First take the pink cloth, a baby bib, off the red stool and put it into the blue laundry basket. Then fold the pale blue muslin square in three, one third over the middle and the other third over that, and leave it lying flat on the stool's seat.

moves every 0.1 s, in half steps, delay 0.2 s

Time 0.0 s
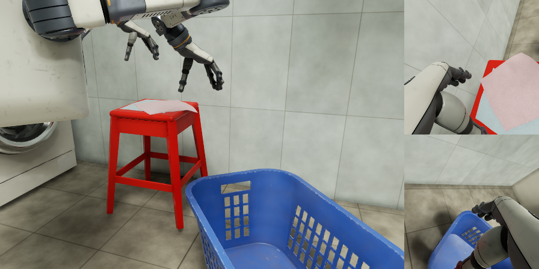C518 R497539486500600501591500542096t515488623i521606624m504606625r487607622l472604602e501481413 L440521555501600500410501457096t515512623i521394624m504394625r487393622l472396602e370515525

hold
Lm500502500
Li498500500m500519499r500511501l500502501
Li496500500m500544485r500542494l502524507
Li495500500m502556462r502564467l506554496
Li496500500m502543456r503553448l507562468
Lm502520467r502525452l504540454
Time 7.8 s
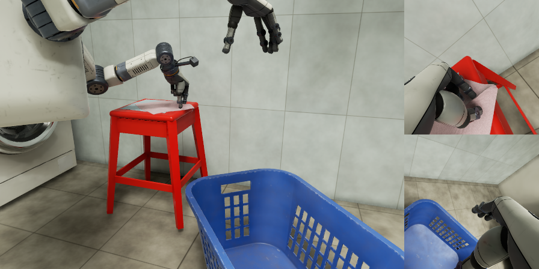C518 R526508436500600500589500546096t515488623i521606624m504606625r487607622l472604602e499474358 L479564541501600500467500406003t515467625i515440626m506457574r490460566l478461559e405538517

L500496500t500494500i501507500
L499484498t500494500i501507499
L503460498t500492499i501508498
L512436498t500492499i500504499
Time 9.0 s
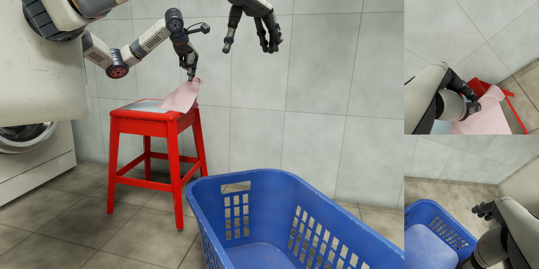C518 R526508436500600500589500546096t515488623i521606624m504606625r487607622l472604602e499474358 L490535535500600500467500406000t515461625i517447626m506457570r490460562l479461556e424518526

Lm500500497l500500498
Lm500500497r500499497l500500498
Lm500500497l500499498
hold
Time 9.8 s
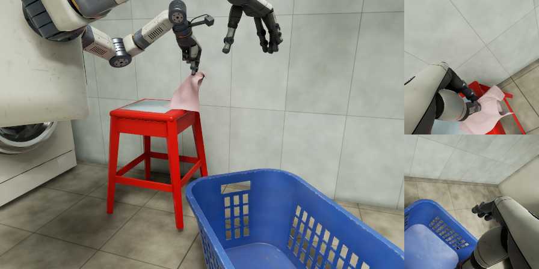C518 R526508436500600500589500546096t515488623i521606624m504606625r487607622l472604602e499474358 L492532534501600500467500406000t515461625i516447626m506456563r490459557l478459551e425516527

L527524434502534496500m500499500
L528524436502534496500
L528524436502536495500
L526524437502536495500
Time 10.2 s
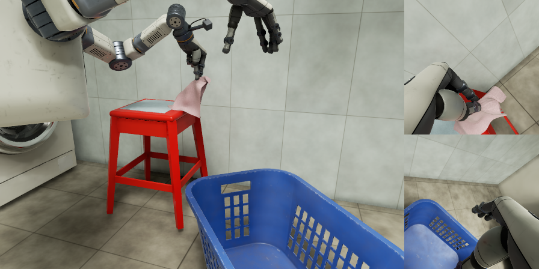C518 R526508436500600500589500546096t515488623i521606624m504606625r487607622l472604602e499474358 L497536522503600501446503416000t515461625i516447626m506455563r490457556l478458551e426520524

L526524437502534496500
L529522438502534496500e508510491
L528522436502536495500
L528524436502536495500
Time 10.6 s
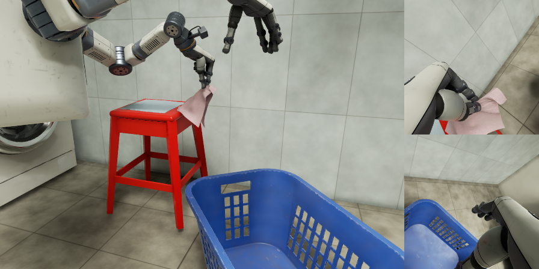C518 R526508436500600500589500546096t515488623i521606624m504606625r487607622l472604602e499474358 L503542508506600502426506433000t514461625i516447626m506455563r490457556l478458551e428523522

L526524437502534495500
L528526436502536496500
L528530436502536496500
L530536435502534495500
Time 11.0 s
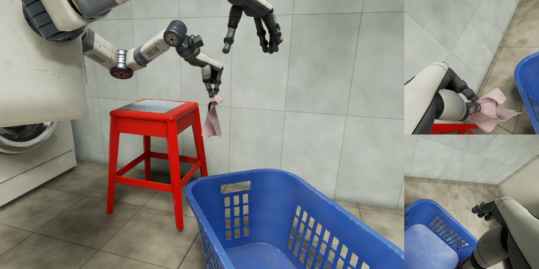C518 R526508436500600500589500546096t515488623i521606624m504606625r487607622l472604602e499474358 L509547494511599502411510456000t514461625i516447626m506455563r490457556l478458551e430526518

L532546434502534495500
L532556434502534495500
L529566438502532495500e510518476
L527574441502526496500
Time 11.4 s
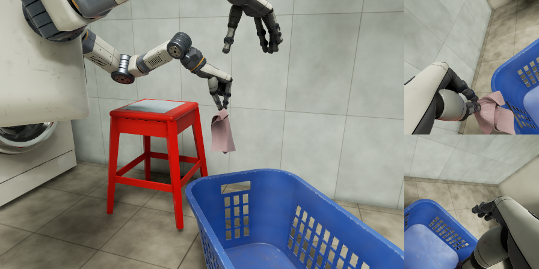C518 R526508436500600500589500546096t515488623i521606624m504606625r487607622l472604602e499474358 L517556479514599500403514481000t514461625i516447626m506455563r490457556l478458551e433531513

L524582449502522496500
L521590456501518497500
L519594464499512498500
L517594470499508498500
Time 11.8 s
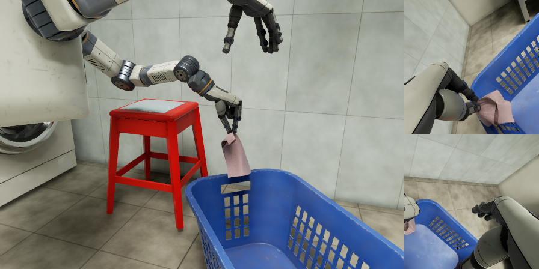C518 R526508436500600500589500546096t515488623i521606624m504606625r487607622l472604602e499474358 L522573467516599499401516501000t514461625i516447626m506455563r490457556l478458551e435536506

L515598473501506497500
L514600476501504497500
L514598476499504498500e514516448
L513590479500504500500e521510447
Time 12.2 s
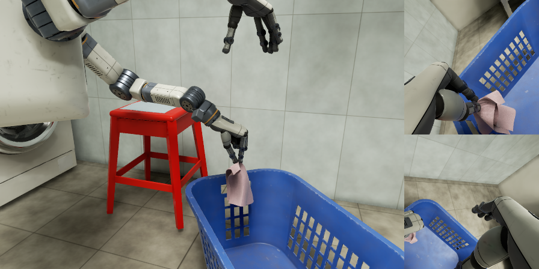C518 R526508436500600500589500546096t515488623i521606624m504606625r487607622l472604602e499474358 L526594459517599498402517508000t514461625i516447626m506455563r490457556l478458551e436542495

L512570484502502499500e518506451
L507546489
L502522496
hold
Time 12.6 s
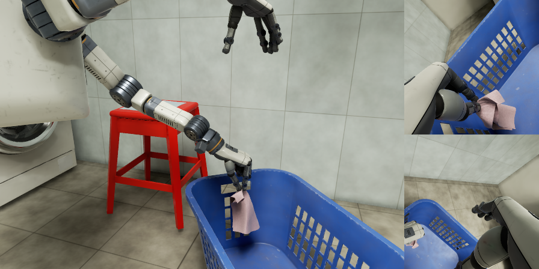C518 R526508436500600500589500546096t515488623i521606624m504606625r487607622l472604602e499474358 L529612455517598498402517510000t514461625i516447626m506455563r490457556l478458551e440543485

hold
hold
R500502500 L500502500
R500512500e499508498 L500512500500502500500e500510500
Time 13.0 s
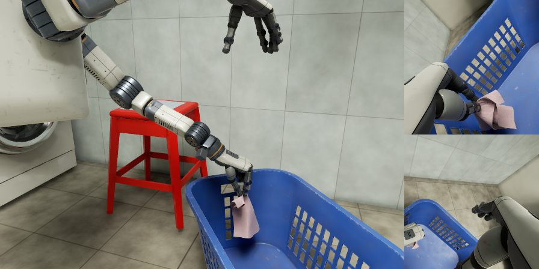C518 R526508436500600500589500546096t515488623i521606624m504606625r487607622l472604602e499474358 L529613455517598498402518510000t514461625i516447626m506455563r490457556l478458551e440543484

R500528500e499524498 L500528500e501528502
R500542500e499540498 L500542500500500500500e500540500
R500548500e500544500 L501548502e502542496
R500548500e500544500 L500548500e502542495
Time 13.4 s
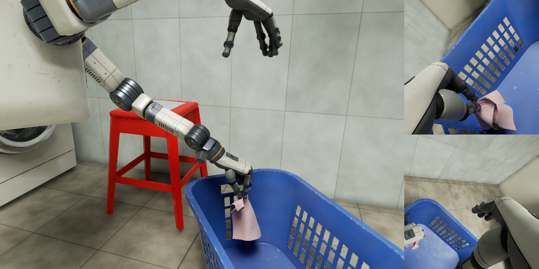C518 R526513436500600500589500546096t515488623i521606624m504606625r487607622l472604602e499479358 L529618455517598498402517511000t514461625i516447626m506455563r490457556l478458551e440549484

R500540500e500540500 L500540500e499540498
R500528500e498536501 L500528500e498538508
R500512500 Le498522508
hold
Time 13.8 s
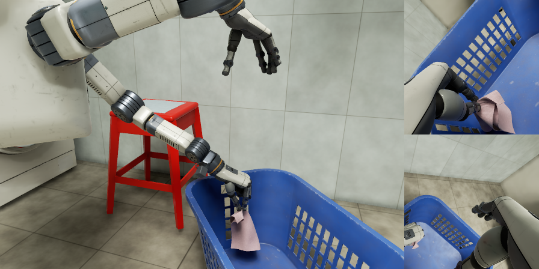C518 R526523436500600500589500546096t515488623i521606624m504606625r487607622l472604602e499488358 L529628455517598498402517510000t514461625i516447626m506455563r490457556l478458551e440557484

hold
hold
hold
hold
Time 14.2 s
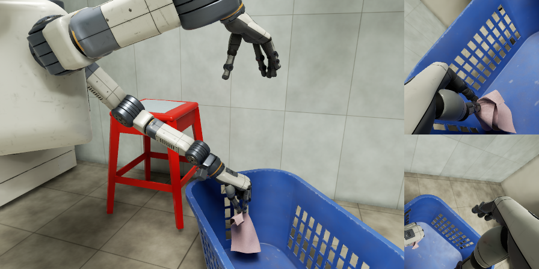C518 R526523436500600500589500546096t515488623i521606624m504606625r487607622l472604602e499488358 L529628455517598498402518510000t514461625i516447626m506455563r490457556l478458551e440558484

Lt505464481i507535480
L500498500t504480491i504519491m500501504r500502502l500501501
L500496500t502503498i500494500m500500506r500501505l501502505
L500494500t501515499i499483499m500501510r500502509l501502508
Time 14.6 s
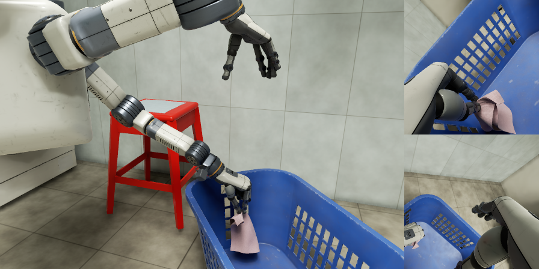C518 R526523436500600500589500546096t515488623i521606624m504606625r487607622l472604602e499489358 L529628455517598498402518510000t514461625i516447626m506455563r490457556l478458551e440558485

L500486500t502517499i499482499m500502505l501502507
L500474500t500515500m500501504
L497444499500502500500t500506500i499495500m500500502r500500502
L494416501503502501500t500501500l500500501
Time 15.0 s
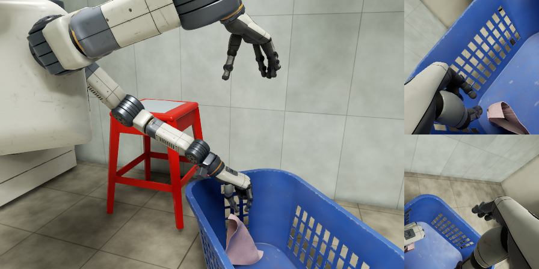C518 R526523436500600500589500546096t515488623i521606624m504606625r487607622l472604602e499489358 L529626455518598498402518511015t515474624i516432625m506457572r490459564l479461559e440558487

L492400502503504501500i500501500
L492398502t500499500m500500501e504472548
L489402509501504502500e508468546
L484404516504504502500i500501500e505468545
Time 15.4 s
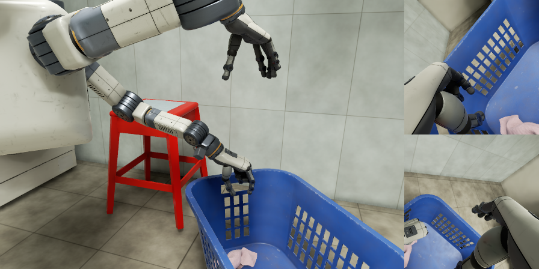C518 R526523436500600500589500546096t515488623i521606624m504606625r487607622l472604602e499489358 L527607455518598499402518513019t515477624i515429625m506456574r490459566l478461560e439554497

L478408526504504502500e497466548
L472414539504506502500e488464553
L467420551504506502500e480460557
L462428558504506502500
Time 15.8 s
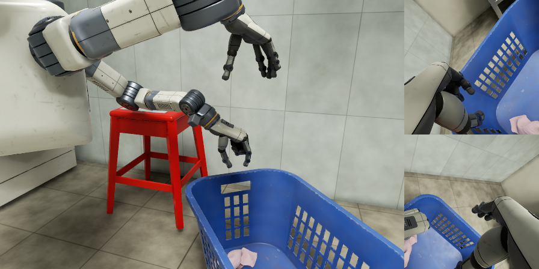C518 R526523436500600500589500546096t515488623i521606624m504606625r487607622l472604602e499489358 L523586460517599501403516516018t515477624i515430625m506457574r490459566l478461560e438547508

L459434565505506502500
L459440569505506502500
L457444575503506501500
L454450577504506502500
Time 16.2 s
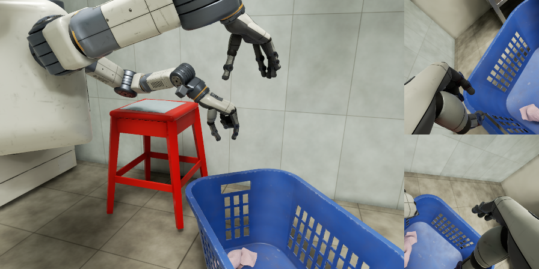C518 R526523436500600500589500546096t515488623i521606624m504606625r487607622l472604602e499489358 L514570473516599504403515521018t515477624i515430625m506456574r490459566l478461560e430538520

L455454574504506502500
L454454577504506502500
L453458579505508502500
L453462579505506502500
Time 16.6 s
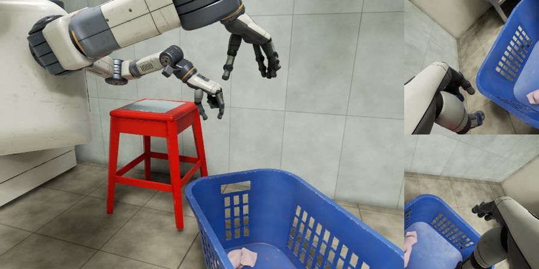C518 R526523436500600500589500546096t515488623i521606624m504606625r487607622l472604602e499489358 L504559490515599506404513526018t515477624i515430625m506456574r490459566l478461560e416529530

L450468581504506502500
L448472582504506502500
L448482582504506502500
L447490585503506501500
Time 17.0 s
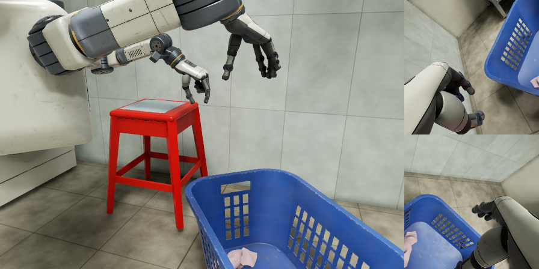C518 R526523436500600500589500546096t515488623i521606624m504606625r487607622l472604602e499489358 L493551508515598509406512532018t515477624i515430625m506456574r490459566l478461560e400521535

L445506586503504501500
L447520581504504502500
L446532579504504502500
L448538575503504501500
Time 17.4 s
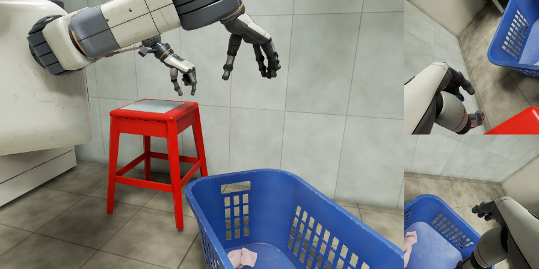C518 R526523436500600500589500546096t515488623i521606624m504606625r487607622l472604602e499489358 L481550526515598511407510535018t515477624i515430625m506456574r490459566l478461560e385514534

L458534560
L471526542503502501500
L485514522
L495504507
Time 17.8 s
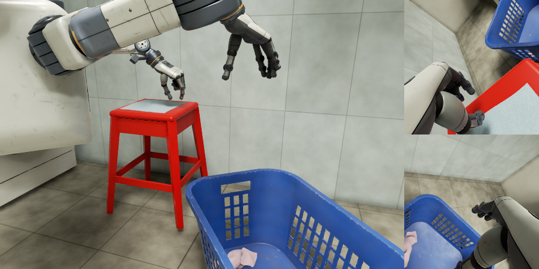C518 R526523436500600500589500546096t515488623i521606624m504606625r487607622l472604602e499489358 L472557541515598512408509537018t515477624i515430625m506456574r490459566l478461560e378509533

hold
hold
L500514500
L501526502
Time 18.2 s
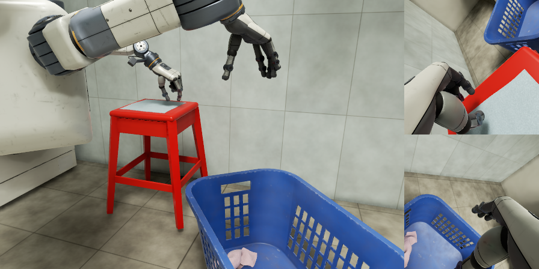C518 R526523436500600500589500546096t515488623i521606624m504606625r487607622l472604602e499489358 L470559543515598513408509538018t515477624i515430625m506456574r490459566l478461560e378509533

L501526502
L500520500
L499514498
L500510500
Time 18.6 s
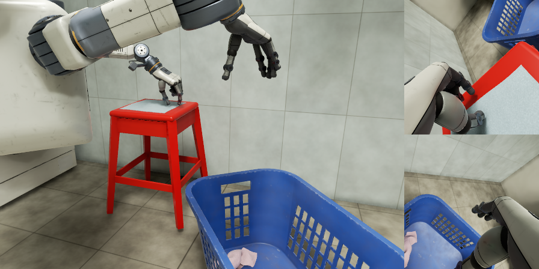C518 R526523436500600500589500546096t515488623i521606624m504606625r487607622l472604602e499489358 L470564543515598513408509538018t515477624i515430625m506456574r490459566l478461560e378510533

hold
hold
L507506496
L515506494t499500501
L524506489
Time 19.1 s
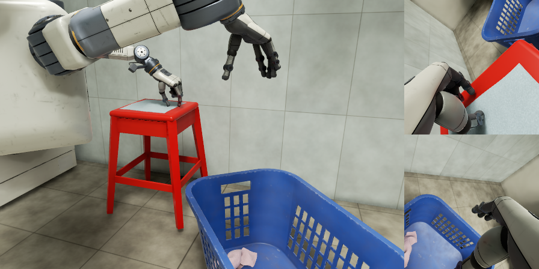C518 R526523436500600500589500546096t515488623i521606624m504606625r487607622l472604602e499489358 L471564543514598513408508538019t515477624i515430625m506456574r490459566l478461560e379511533

L531506485t500498501
L535508485500500504500
L535510485502500512500t503495500e546522508
L533512486507502521500e560524508
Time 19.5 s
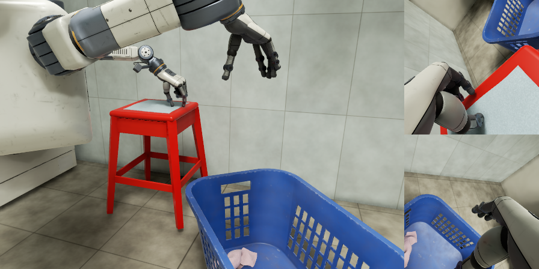C518 R526523436500600500589500546096t515488623i521606624m504606625r487607622l472604602e499489358 L477564541513598514408507538021t513479625i515430625m506456574r490459566l478461560e384515534

L531514485510502526500t504494499
L527514487512500530500t504494499
L525514488513500532500t504494499
L522514490512498530500
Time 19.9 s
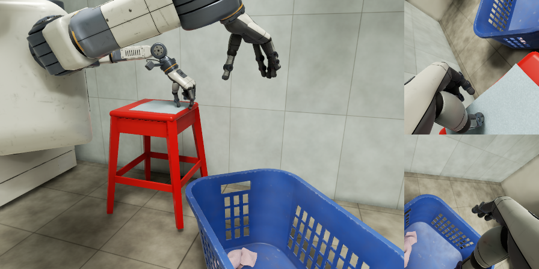C518 R526523436500600500589500546096t515488623i521606624m504606625r487607622l472604602e499489358 L482565538494598521409486538019t514478625i515430625m506456574r490459566l478461560e398520535

L520512491512498530500t503495499
L517512493510500526500
L511510496510500522500
L505506497505500513500
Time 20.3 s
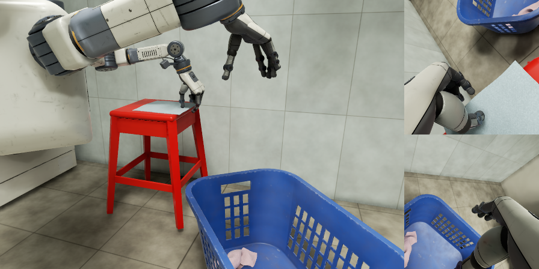C518 R526523436500600500589500546096t515488623i521606624m504606625r487607622l472604602e499489358 L486567537473592530414463535018t516476624i515430625m506456574r490459566l478461560e414521533

L502500499
L500500500
Lt501497500
Lt500498500
